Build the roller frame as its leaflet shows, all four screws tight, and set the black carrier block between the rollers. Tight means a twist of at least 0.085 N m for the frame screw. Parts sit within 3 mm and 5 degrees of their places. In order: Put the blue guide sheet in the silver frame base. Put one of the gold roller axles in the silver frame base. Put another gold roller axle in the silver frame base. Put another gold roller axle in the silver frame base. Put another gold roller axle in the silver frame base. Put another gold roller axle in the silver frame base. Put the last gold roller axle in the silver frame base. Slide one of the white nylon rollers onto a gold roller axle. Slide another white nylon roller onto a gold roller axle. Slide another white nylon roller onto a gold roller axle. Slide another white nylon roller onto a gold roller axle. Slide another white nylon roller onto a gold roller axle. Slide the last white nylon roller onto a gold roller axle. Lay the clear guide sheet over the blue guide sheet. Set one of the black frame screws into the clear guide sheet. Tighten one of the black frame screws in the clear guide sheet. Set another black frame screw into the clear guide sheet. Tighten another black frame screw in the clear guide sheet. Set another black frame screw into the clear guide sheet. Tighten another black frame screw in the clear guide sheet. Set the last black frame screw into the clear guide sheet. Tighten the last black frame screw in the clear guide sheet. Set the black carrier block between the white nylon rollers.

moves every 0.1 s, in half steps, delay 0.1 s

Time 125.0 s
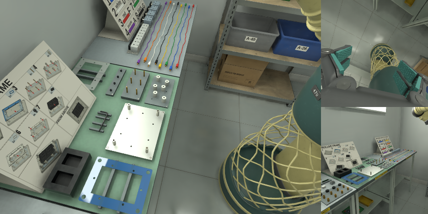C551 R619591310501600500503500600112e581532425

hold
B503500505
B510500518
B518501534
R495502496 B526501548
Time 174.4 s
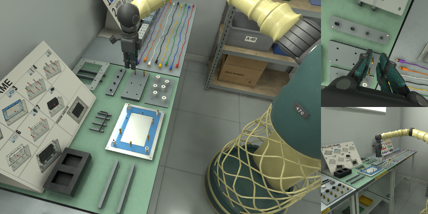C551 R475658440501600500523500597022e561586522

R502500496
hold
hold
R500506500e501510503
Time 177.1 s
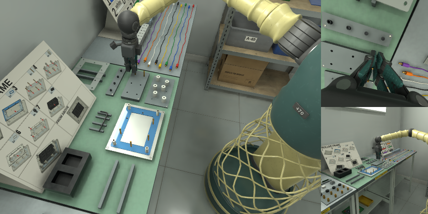C551 R475664440501600500523500597004e560588522

R503452499
R502438494
R499438471
R497448442
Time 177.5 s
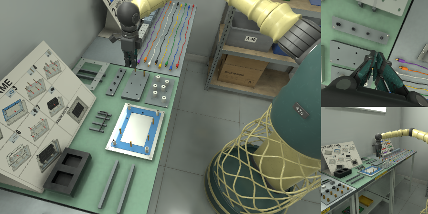C551 R475653439501600499523500597004e560585521

R495470415
R497490401
R497498396
R494500397e446480438
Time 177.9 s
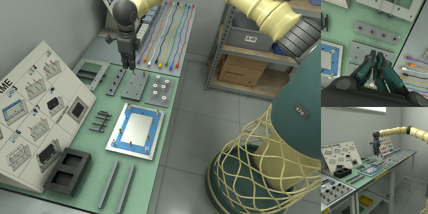C551 R474648420501600501523499597004e549577509

R495500395
R495500395
R495498395
R497500396
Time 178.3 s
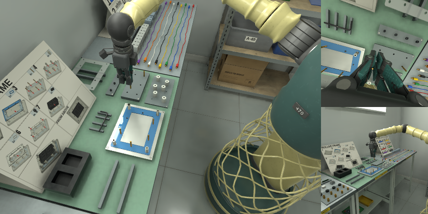C551 R472648397501600500523499597004e537572493

R495504400
R495512406
R497534436
R500550470
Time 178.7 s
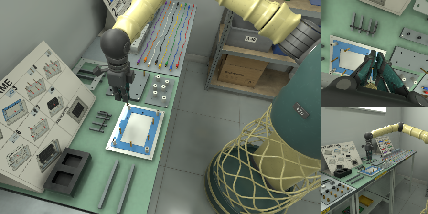C551 R471649377501600500523499597004e530570480

R499544493
R499532502
R500514500
R503502499
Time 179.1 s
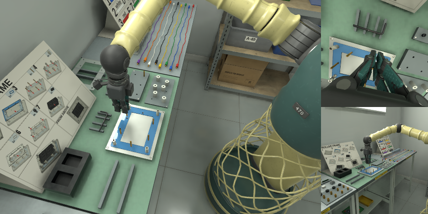C551 R471659374501600500523500597004e527573476

hold
hold
R500500500
hold
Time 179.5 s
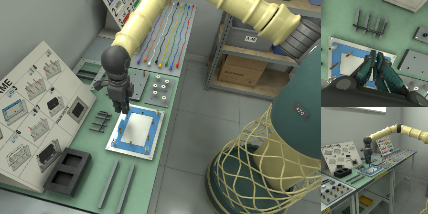C551 R471659373501600500523500597004e527573476

R501502498
R500506500
R500508500
R500508500e498512504
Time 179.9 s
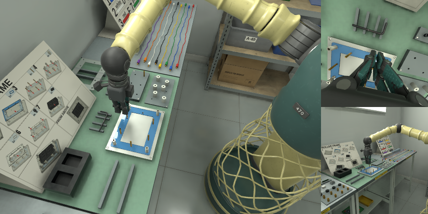C551 R471660374501600500523500597004e527573476

R501508498
R503510499
R501508498
R500508500
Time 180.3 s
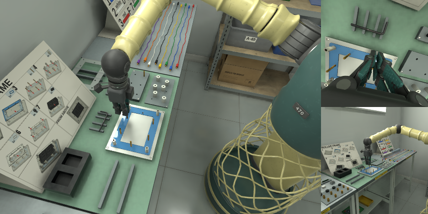C551 R471663373501600500523500597004e527575476

R502510501
R502510501
R500506500
hold
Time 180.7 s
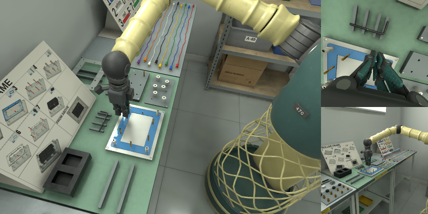C551 R471664374501600500523500597004e526576476

hold
R503500499500500500516
hold
hold
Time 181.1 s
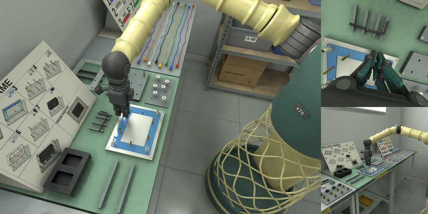C551 R471665374501600500523500597010e526576476

hold
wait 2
R500500500
hold
R500490500
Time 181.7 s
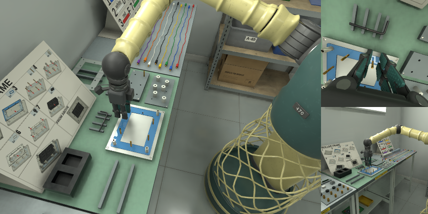C551 R471665374501600500523500597022e526576476

R501476498
R505462513
R510452537
R517458566
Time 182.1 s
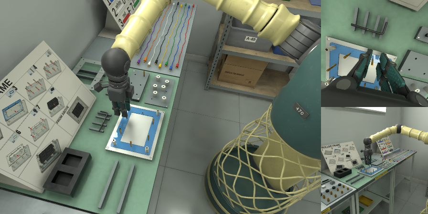C551 R471660375501600500523500597022e528574478

R521480592
R524498604
R524502606
R524500604
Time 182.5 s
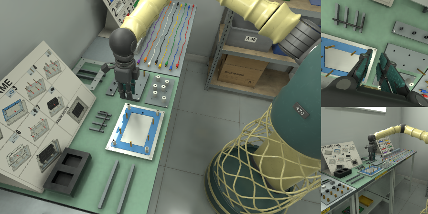C551 R476655396501600499523501597022e541576499

R526498605
R525500607
R524500606
R523500597
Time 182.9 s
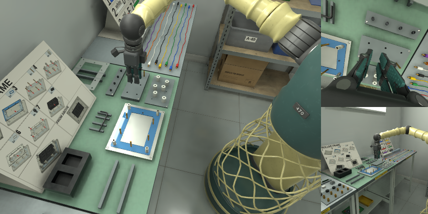C551 R482655420501600499523501597022e556582517

R521500583
R514506558
R506516531
R502518512
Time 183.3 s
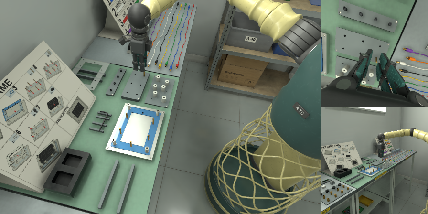C551 R485656435501600499523501597022e565587525

hold
R503500499502500501500
hold
hold
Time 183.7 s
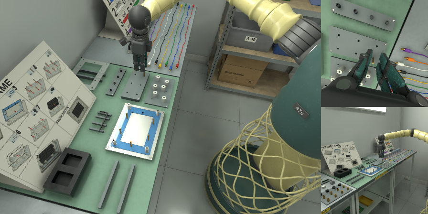C551 R486658437501600500523500597022e566588526

R500506500
R500516500
R500524500
R501526498
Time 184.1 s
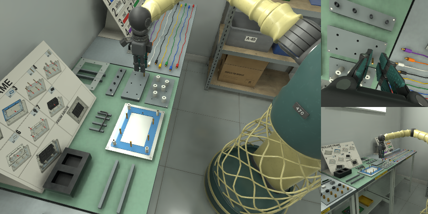C551 R486661437501600500523500597022e565589526

R501520498
R501512498
R501506498
hold
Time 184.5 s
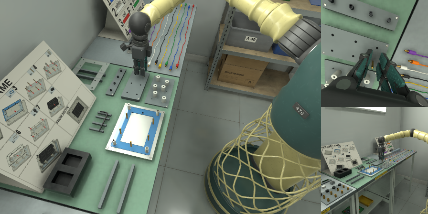C551 R486665437501600500523500597022e565589526

hold
R500498500500500500478
hold
hold
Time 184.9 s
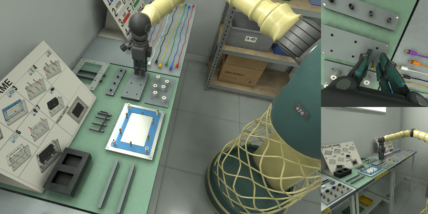C551 R486665437501600500523500597017e565589526

hold
hold
hold
R503486499e503508503
R503470499e505504504
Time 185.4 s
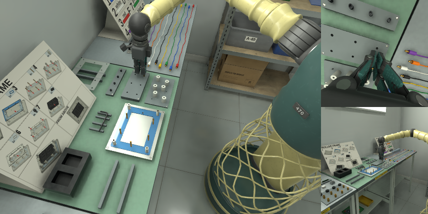C551 R486664437501600500523500597004e565590526

R503450499
R501436494
R501438468
R501452437
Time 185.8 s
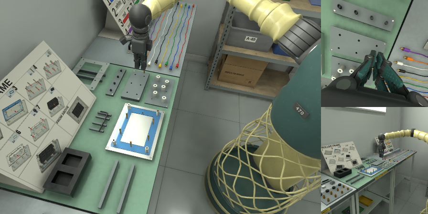C551 R486653436501600500523500597004e564587525

R501472411
R503492399
R504500395
R502500394
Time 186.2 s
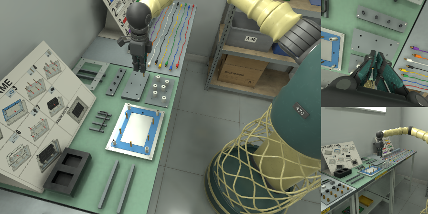C551 R486648419501600501523499597004e555580516

R502498394e443474431
R503500392e444478428
R502504394e448478425
R503512403
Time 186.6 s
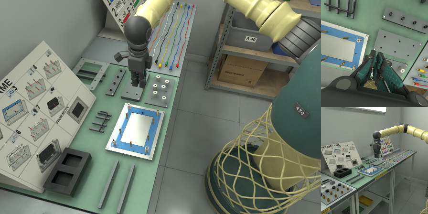C551 R486648396501600501523499597004e542573500

R502532435
R501552468
R500548489
R499532497
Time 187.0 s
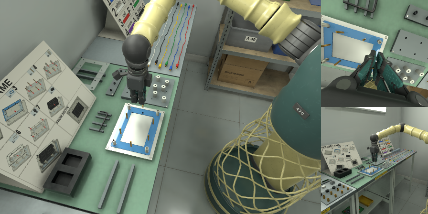C551 R487655381501600501523499597004e534572488

R500516500
hold
hold
hold
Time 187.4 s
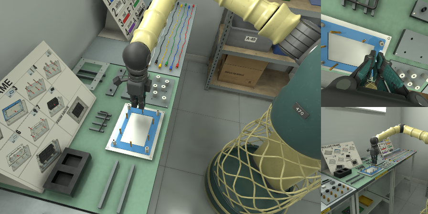C551 R487660381501600500523500597004e533574488

R503502499
R504506500
R504508500
R503508499
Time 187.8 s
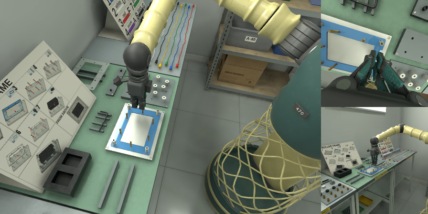C551 R487661381501600500523500597004e533574488

R500510500
R500510500
R501508498
R503510499
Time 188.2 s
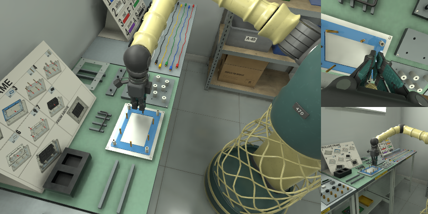C551 R487662381501600500523500597004e533574488

R502512501
R500508500
R500504500
hold
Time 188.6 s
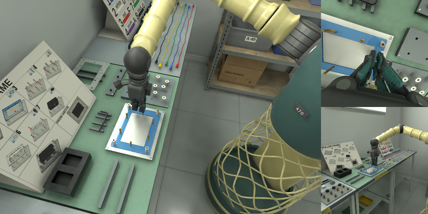C551 R487665381501600500523500597004e533575487

hold
R502500501500500500516
hold
hold
hold
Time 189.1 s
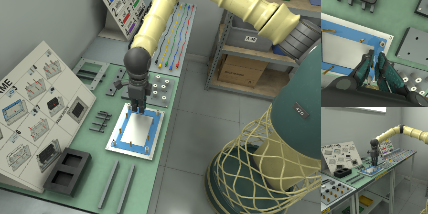C551 R487665381501600500523500597022e533575488

hold
hold
R501486498
R502472501500500500509
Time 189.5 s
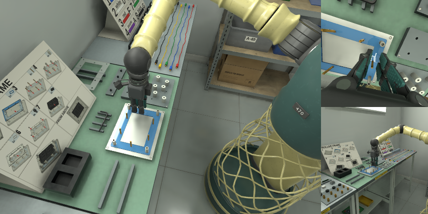C551 R487664381501600500523500597022e533575488

R518462510
R538460523
R559472539
R574490550e545512567
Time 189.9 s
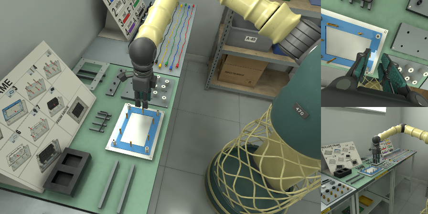C551 R493657384501600500523500597031e536573492

R579500554e547522568
R575504552e548520565
R561516540e538522549
R543526527
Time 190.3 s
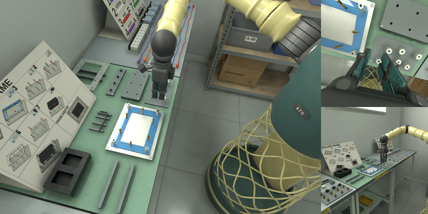C551 R511657397500600499523501597031e549578509

R522530514
R507524503
R503514499
hold
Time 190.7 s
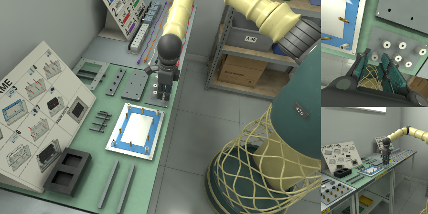C551 R513662399501600500523500597031e550580511

hold
hold
R500514500
R499528502
R500530500
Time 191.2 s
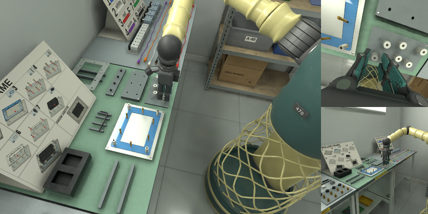C551 R514665399501600500523500597031e549581510

R500524500
hold
R501502498
R501500498499500502478
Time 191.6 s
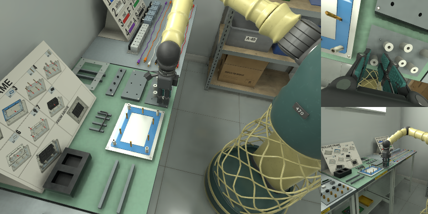C551 R513669399501600500523500597031e549582510

hold
hold
hold
hold
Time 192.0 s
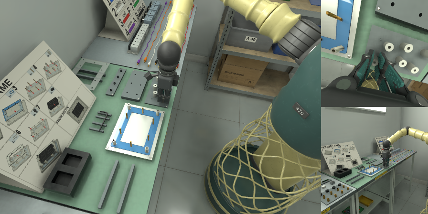C551 R513669399501600500523500597014e549582510

R500498500500500500495
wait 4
R503500499
hold
hold
hold
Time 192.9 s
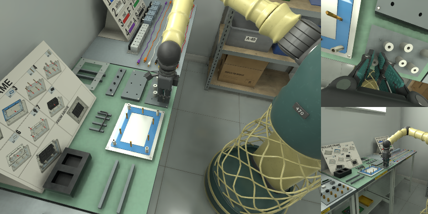C551 R513669399501600499523500597014e549582510

R500484500
R501466498
R501442498
R496426489
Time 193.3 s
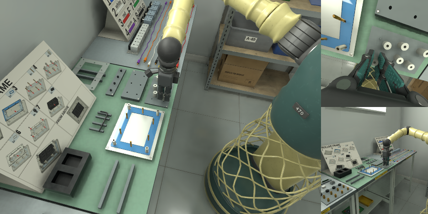C551 R513662399500600499523501597014e550580511

R480440461e475470463
R462468427503500499500e445466430
R450490409e434468410
R449498406
